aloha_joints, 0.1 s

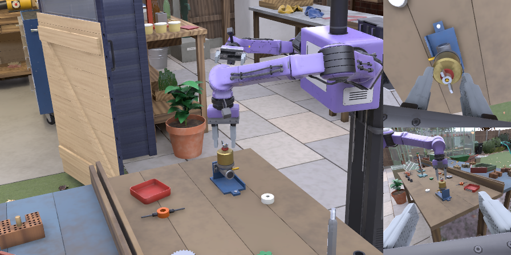R joints 131 116 52 128 -8 -65 117, 397 -253 1060, 33 94 -7, 94 -33 11, 94. L joints 122 49 53 94 83 92 83, 537 276 928, 0 -1 -100, 96 -28 0, 43. Torso joints 689. Camera 822 1690 1543, -12 -93 -36, -99 15 -6
[2.133, 0.854, 0.918, 1.644, 1.450, 1.606, 1.440, 0.46, 2.292, 2.022, 0.904, 2.237, -0.139, -1.128, 2.038, 1.00, 0.689]

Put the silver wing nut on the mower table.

[2.144, 0.844, 0.900, 1.643, 1.465, 1.599, 0.813, 0.46, 2.292, 2.022, 0.903, 2.237, -0.139, -1.128, 2.038, 1.00, 0.689]
